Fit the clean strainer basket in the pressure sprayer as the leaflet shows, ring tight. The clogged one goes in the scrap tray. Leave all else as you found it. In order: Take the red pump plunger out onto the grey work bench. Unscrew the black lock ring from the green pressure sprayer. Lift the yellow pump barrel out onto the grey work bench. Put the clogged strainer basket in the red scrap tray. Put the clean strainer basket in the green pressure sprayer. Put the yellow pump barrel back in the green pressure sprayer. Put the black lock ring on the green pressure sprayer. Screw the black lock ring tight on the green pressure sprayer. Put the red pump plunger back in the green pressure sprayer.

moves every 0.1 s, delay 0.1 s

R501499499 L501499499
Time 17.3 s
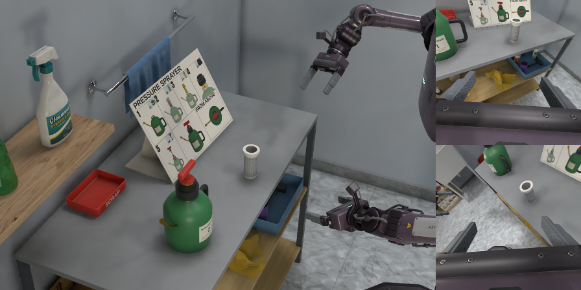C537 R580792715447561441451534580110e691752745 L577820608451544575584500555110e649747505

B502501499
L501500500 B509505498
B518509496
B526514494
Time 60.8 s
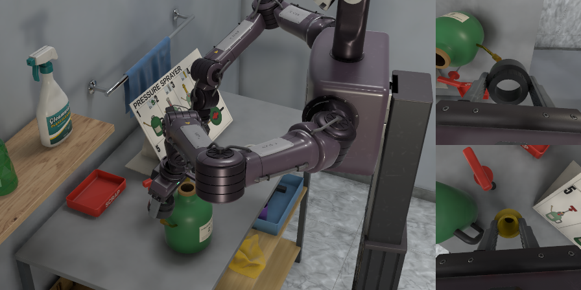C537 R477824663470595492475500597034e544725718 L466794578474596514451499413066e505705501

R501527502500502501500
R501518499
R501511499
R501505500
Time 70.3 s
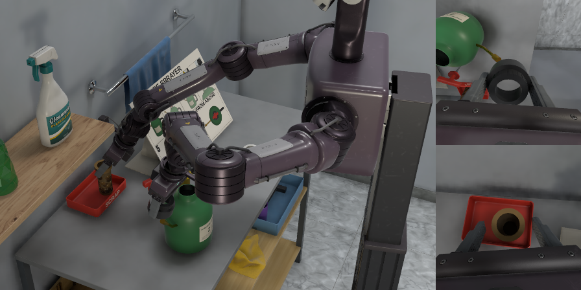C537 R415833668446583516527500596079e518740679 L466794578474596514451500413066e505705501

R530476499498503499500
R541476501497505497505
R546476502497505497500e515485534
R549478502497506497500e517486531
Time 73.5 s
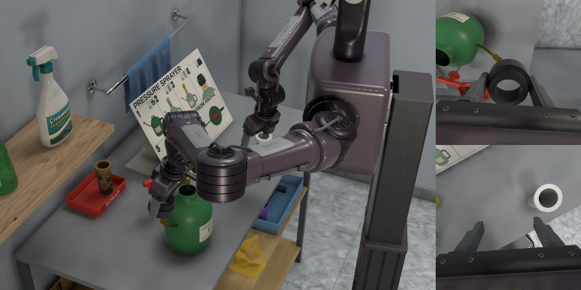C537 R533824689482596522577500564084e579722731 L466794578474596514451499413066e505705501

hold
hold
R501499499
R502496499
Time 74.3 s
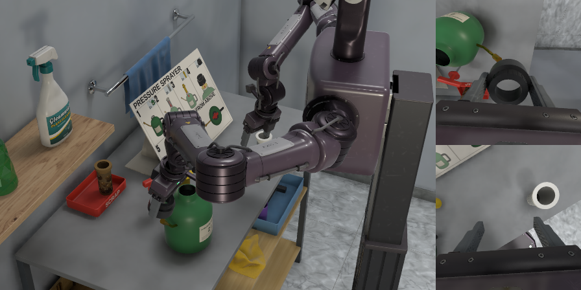C537 R534821689484596522582500558084e580721731 L466794578474596514451499413066e505705501

R508498514499517499500
R507501515499518500500
R508503515499517500500
R508504514500517499500
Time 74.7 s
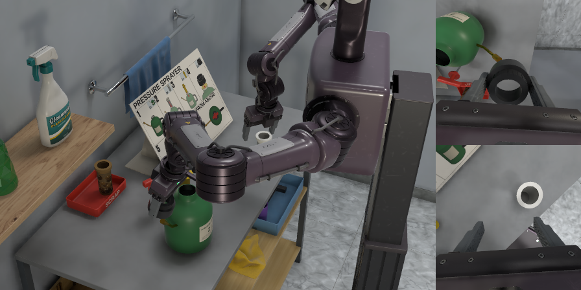C537 R537821695491597524594501534084e584721732 L466794578474596514451499413066e505705501

R507504513500518499500
R506505513500518500500
R506506513501518500500
R506506513501517500500
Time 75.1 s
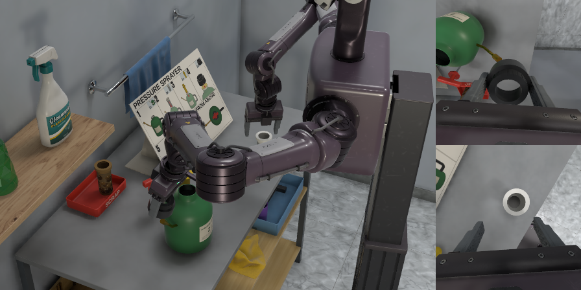C537 R540824702498597526600500507084e585721732 L466794578474596514451499413066e505705501

R506507513501517500500
R506509512502516500500
R505509509502514500500
R504511507501511500500
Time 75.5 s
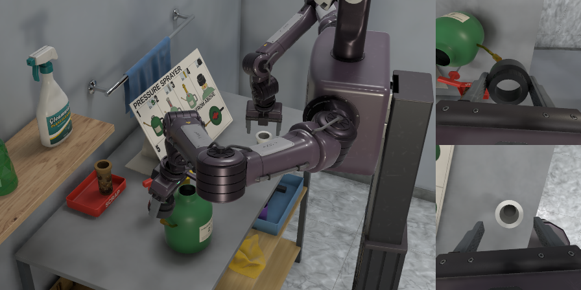C537 R542828707505596527598500482084e584722731 L466794578474596514451499413066e505705501

R503513505501507500500
R503513504
R502512504
R501508502e493499500
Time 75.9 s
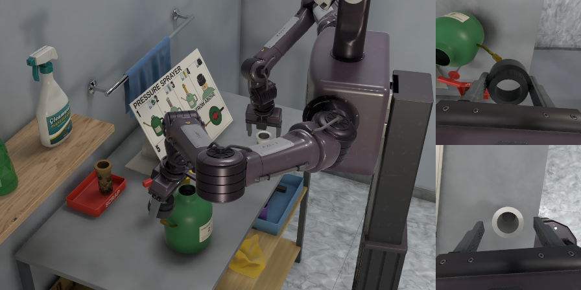C537 R542834709507596528597500476084e582724731 L466794578474596514451499413066e505705501

R501502500
hold
hold
R501499499500500500460
R501499499500500500460
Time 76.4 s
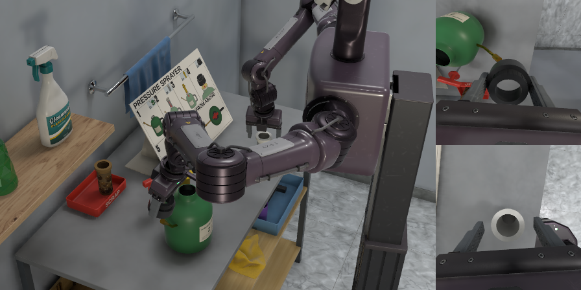C537 R543835710507596528597500476084e581723731 L466794578474596514451499413066e505705501

R500499500500500500460
hold
R501499499500500500460
R501499499500500500460
R501500499500500500460
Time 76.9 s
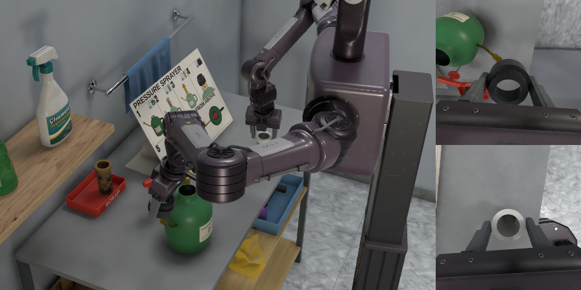C537 R542834710507596528597500476054e581723731 L466794578474596514451499413066e505705501

R501500499500500500490
R501498499500500500490
R501491499500499500490
R500481499500498500500
R497471493498493500500
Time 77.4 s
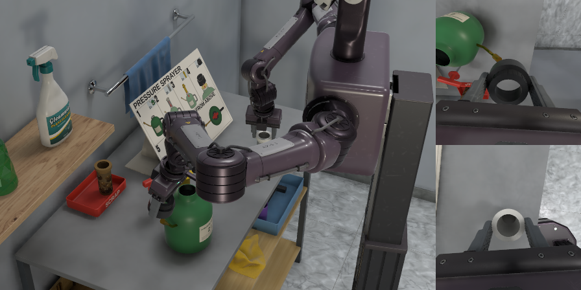C537 R542832710507596528597500477053e583722731 L466794578474596514451499413066e505705501

R493466487497487499500
R489466481497484498500
R486468476497483498500
R484471474497482498500
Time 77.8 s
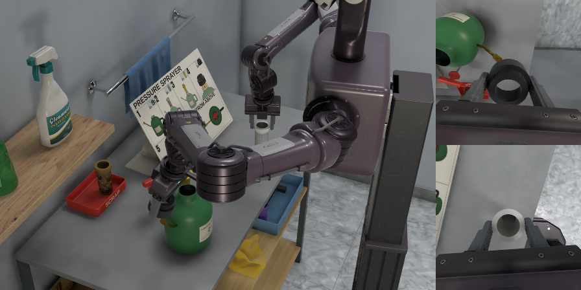C537 R538817703503597524600498497053e584720732 L467794578474596514451499413066e505705501

R483475473496482498500
R483477473496482499500e474488497
R484478473497482500500e471483495
R484479473498482500500e472481495
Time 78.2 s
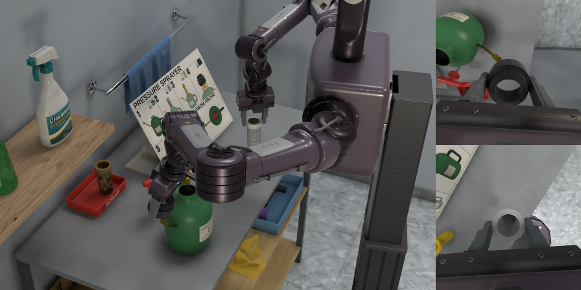C537 R530806691499598519597496525053e574715731 L466794578474596514451499413066e505705501

R485481472497482500500e473481492
R484481472497483500500e473477490
R483482473498482500500e473475489
R483483473498482500500e474473486
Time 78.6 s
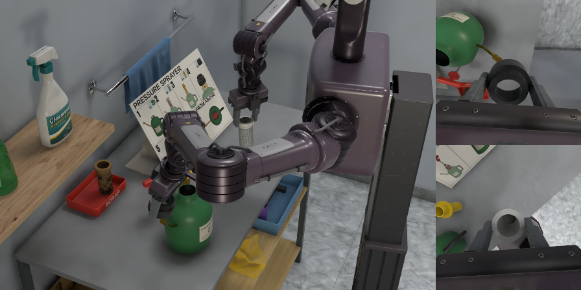C537 R523798679494599515586497551053e562705727 L466794578474596514451499413066e505705501

R484484473498482501500
R483484473498482501500
R483484472498482501500
R483485472499482502500e479484484
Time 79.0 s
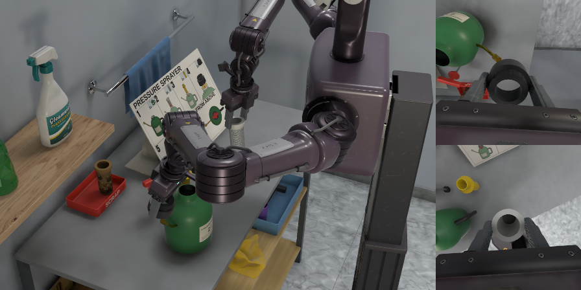C537 R515791667490599510568500573053e552697721 L466794578474596514451499413066e505705501

R483486472499482502500e481477481
R483486471499482502500e483480481
R483486471499483502500e483487482
R482487471499483502500
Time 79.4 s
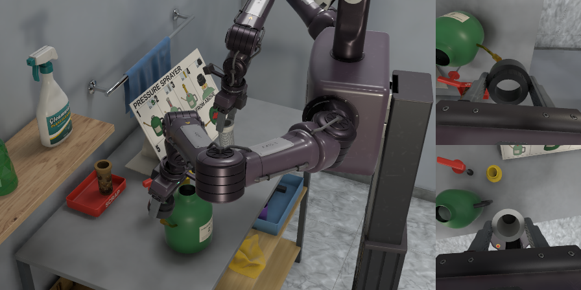C537 R506785655485599505545502589053e544689712 L466794578474596514451499413066e505705501

R482488471500482503500
R482489470500482503500
R481489469500482503500
R481491469500482503500
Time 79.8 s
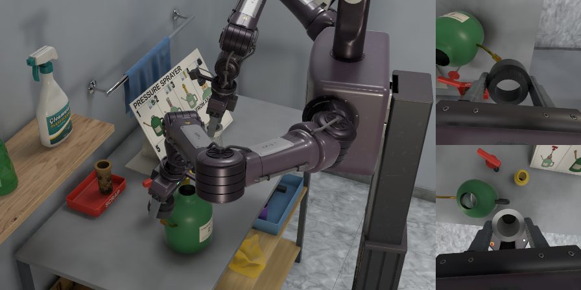C537 R498780641481598501519503598053e536685703 L466794578474596514451499413066e505705501

R480492468500482504500e485493477
R479495467500483504500
R479498466501483504500
R481506469501484504500
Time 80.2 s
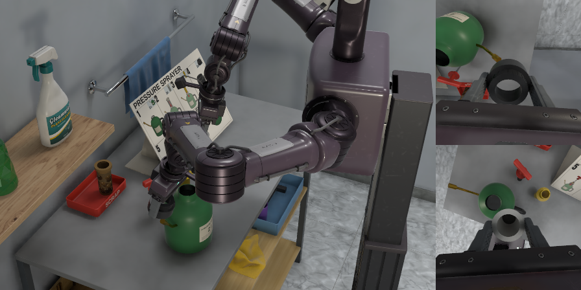C537 R488777627477597496492502600053e529683692 L466794578474596514451499413066e505705501

R484513474501486504500
R491517485500490503500
R497517495500493502500
R501511500
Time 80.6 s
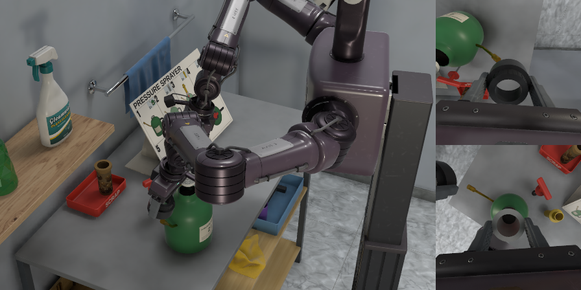C537 R482783617473596492473500596053e524687686 L466794577474596514451500413066e505705501

hold
R502500501
hold
hold
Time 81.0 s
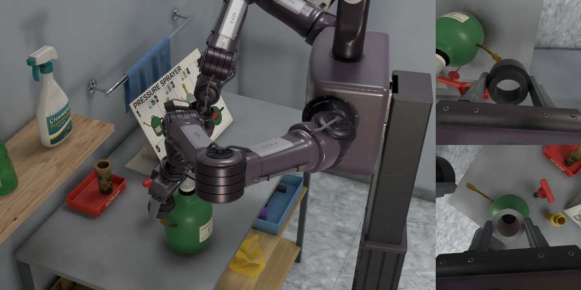C537 R482785617473596492471500596053e523688686 L466794578474596514451499413066e505705501

hold
R502499502
R502499503
hold
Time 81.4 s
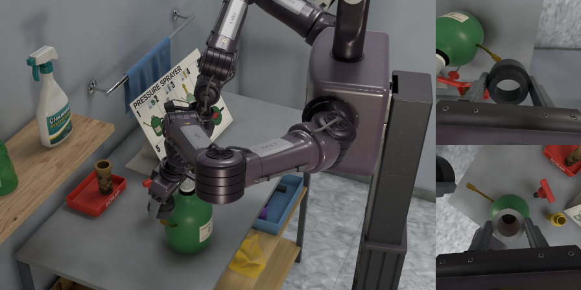C537 R482785617473596492471500596053e523688686 L466794577474596514451500413066e505705501

hold
hold
R502504501
R502510501
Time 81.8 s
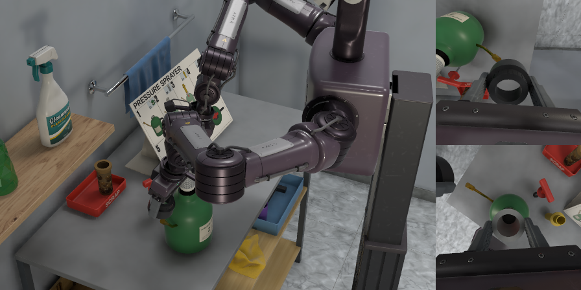C537 R482785617473596492471500596053e523688686 L466794578474596514451499413066e505705501

R501512501
R501512501e497505497
R502515501e496506496
R502519500
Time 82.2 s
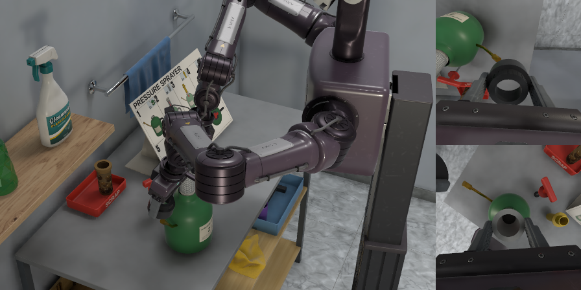C537 R482791617473596492471500596053e522691685 L466794578474596514451499413066e505705501

R502528500
R501535501
R500534501
R501529501
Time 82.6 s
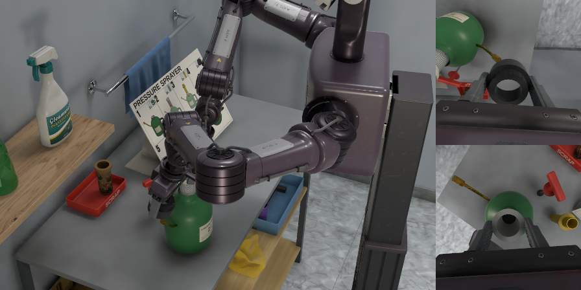C537 R482805617473596492471500596053e518699683 L466794577474596514451499413066e505705501

R502521501
R502513501
R502506501
hold
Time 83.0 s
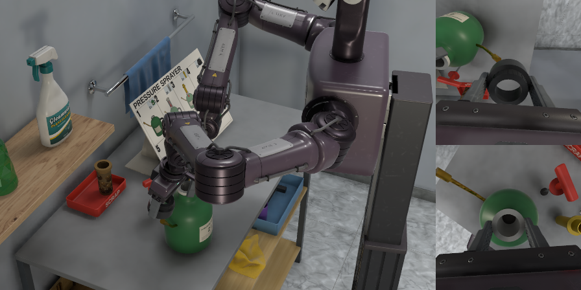C537 R482813617473596492471500596053e517704682 L466794577474596514451499413066e505705501

hold
hold
R501501501500500500526
hold
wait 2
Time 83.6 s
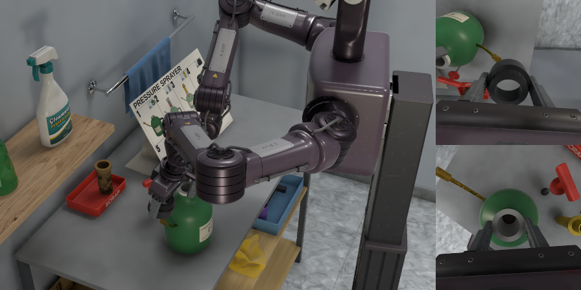C537 R482813617473596492471500596053e517704682 L466794578474596514451499413066e505705501

hold
hold
R502499501
hold
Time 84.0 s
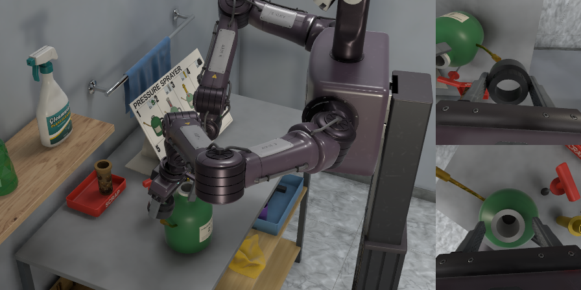C537 R482814617473596492471500596079e516704682 L466794578474596514451500413066e505705501

R503493502
R505483502
R507478508500501500487e507484509
R508480519500502500500e511484516
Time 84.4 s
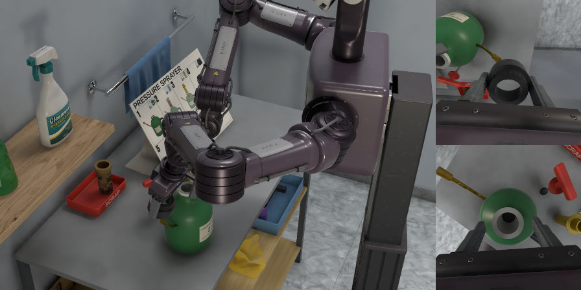C537 R483809618473596492471500596079e518700684 L466794578474596514451500413066e505705501

R507487532500503501500
R505495544500504501500
R503501552500505500500
R501507553500506500500e526509540
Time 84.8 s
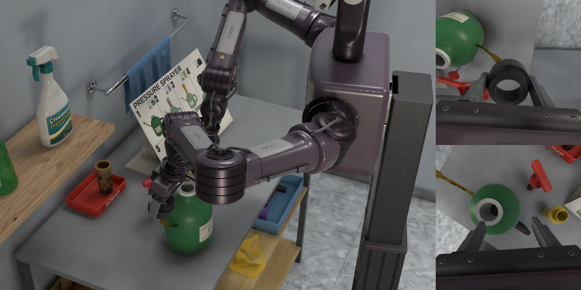C537 R485805633471596493476500597066e527697699 L466794578474596514451500413066e505705501

R499512551500506501500e527519539
R498517549500506501500e528525536
R497520543500505501500e525528529
R496524535500504501500e517529519
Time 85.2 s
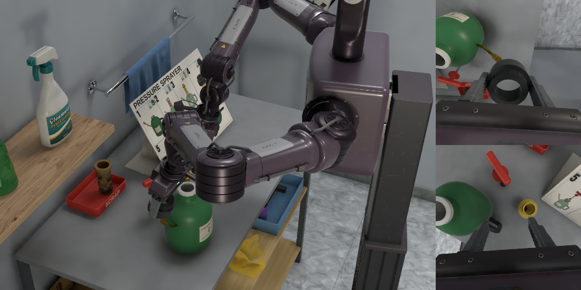C537 R484811656470595495485500599066e540707715 L466794578474596514451499413066e505705501

R494524523500503501500
R494522509500502501500
R495515501
R498506498
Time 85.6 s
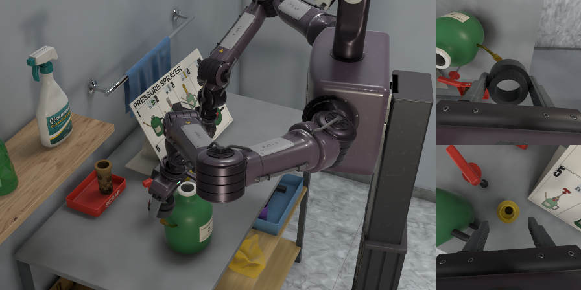C537 R481821664469595497489500599066e541714717 L466794578474596514451499413066e505705501

hold
R502499500
hold
R500504500
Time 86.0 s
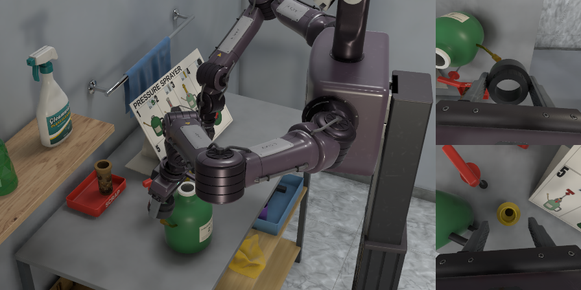C537 R481822664469595497489500599066e541714716 L466794578474596514451499413066e505705501

R496512499
R494519499
R494521498
R496518499e494516493
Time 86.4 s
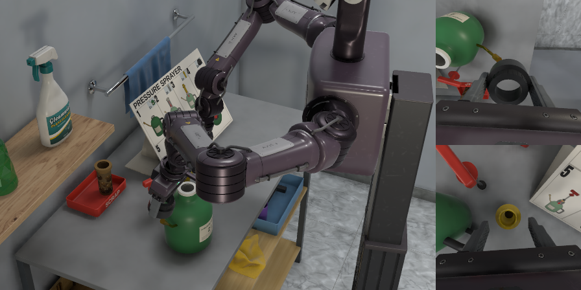C537 R479829664469595497489500599066e537718714 L466794578474596514451499413066e505705501

R497513499500500500500e498516498
R498508500
R500503500
hold
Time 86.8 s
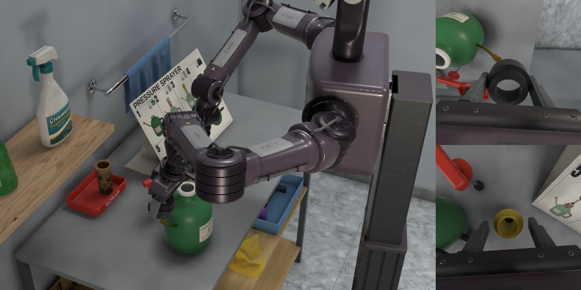C537 R477834663469595497489500599066e537723713 L466794578474596514451499413066e505705501

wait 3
R501499500
hold
hold
R501499499500500500460
R501499499500500500460
R501499500500500500460
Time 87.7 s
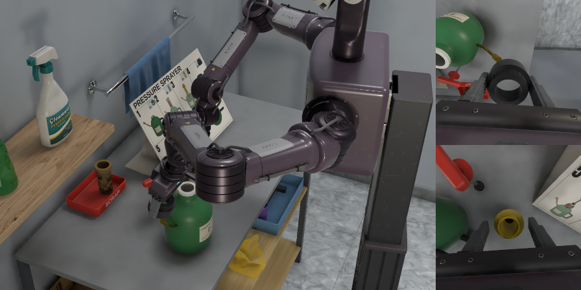C537 R477834663469595497489500599066e537723713 L466794578474596514451499413066e505705501

hold
R501499500500500500460
R501500500500500500460
R501500500500500500490
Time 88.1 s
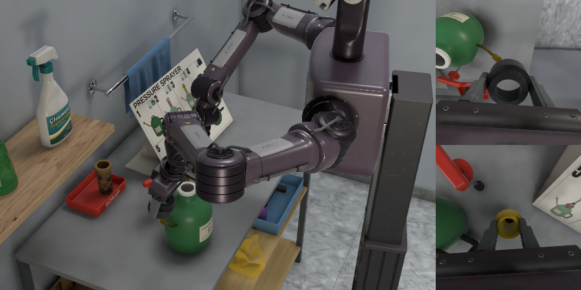C537 R477834663469595497489500599034e537723713 L466794578474596514451499413066e505705501

R501500500500500500490
R501494500500500500490
R501485500
R501472497500498500500
R502460492500495500500
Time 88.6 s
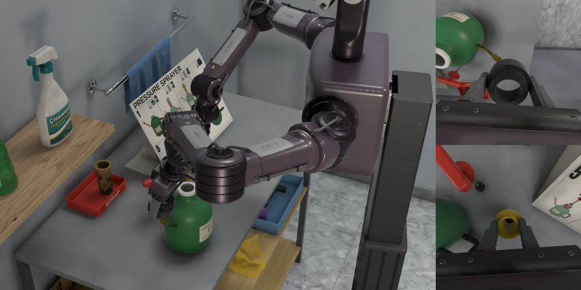C537 R477829663469595496489500599034e538719714 L466794578474596514451499413066e505705501

R503452486500494500500
R504450480501493500500
R503451475501491499500
R503453471500491499500e492475490
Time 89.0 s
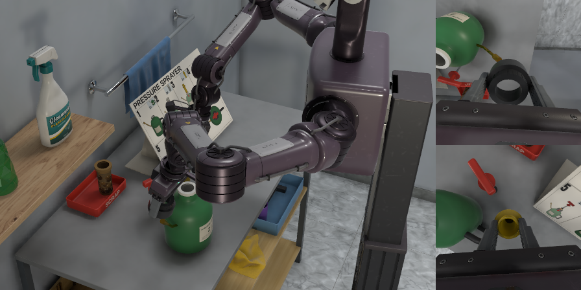C537 R478808656469595494478499598034e539710715 L466794578474596514451499413066e505705501

R504455468500491500500
R504456466500491500500
R505458464500491499500
R505460461500491500500
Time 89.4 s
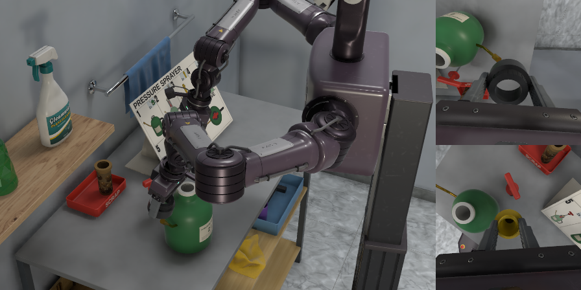C537 R479789642471595490465500594034e535700709 L466794578474596514451499413066e505705501

R505466460500491500500
R505473459500492500500e485483475
R504485463499494500500e485489475
R504500471499495500500
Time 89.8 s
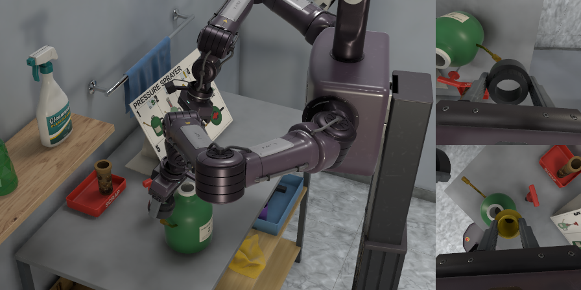C537 R481775624473595486453500588034e528692698 L466794578474596514451499413066e505705501

R503513482499496501500
R502520492
R502517499500499500500
R502508500500499500500
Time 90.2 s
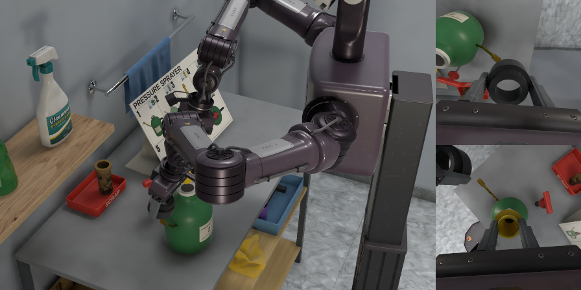C537 R481781617473595484449500586034e525696694 L466794578474596514451500413066e505705501

hold
R502499501
hold
R501502501
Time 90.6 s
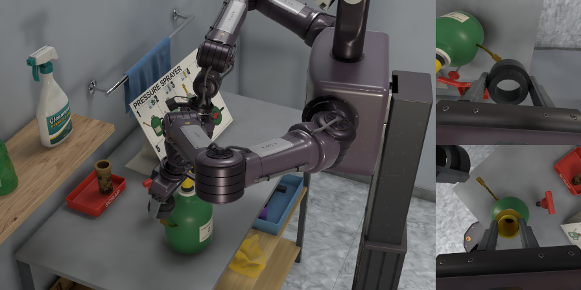C537 R481782617473595484449500586034e524696694 L466794578474596514451499413066e505705501

R502507501
R502510501
R501510501
R501512501
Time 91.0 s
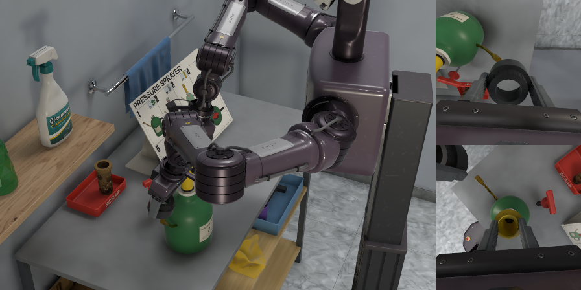C537 R481786617473595484449500586034e524698694 L466794578474596514451499413066e505705501

R502515501
R502521501
R501529501
R501532501
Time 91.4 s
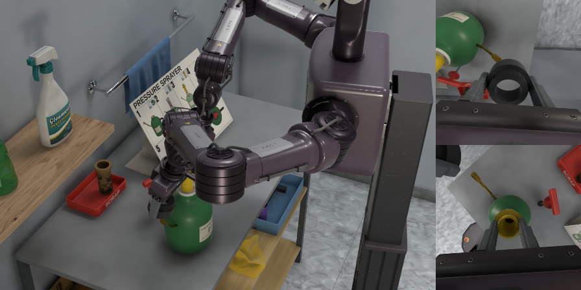C537 R481795617473595484449500586034e522704693 L466794578474596514451499413066e505705501

R501528500e495513495
R502522500
R502515501
R502508501
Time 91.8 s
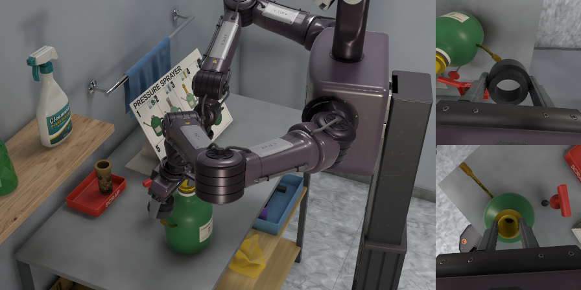C537 R481807617473595484449500586034e520709692 L466794578474596514451499413066e505705501

R501503501
hold
hold
R502500501500500500525
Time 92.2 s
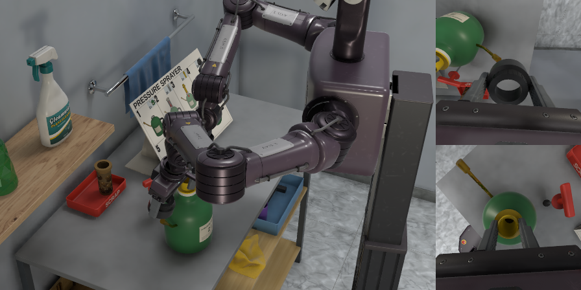C537 R481808617473595484449500586034e520710692 L466794578474596514451499413066e505705501

hold
hold
hold
hold
hold
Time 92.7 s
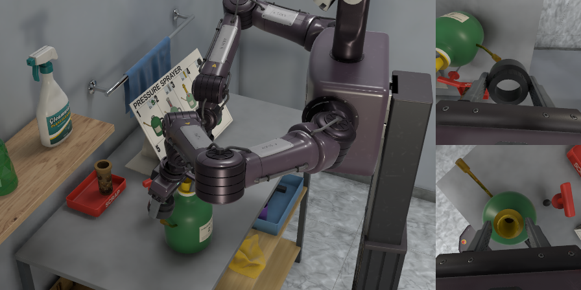C537 R482808617473595484449500586059e520710692 L466794578474596514451499413066e505705501

R501498501
R504489502
R507479505 L502499502
R509479508498497501500 L504499508500500499500
R511485512496494502497 L507499517499500498500
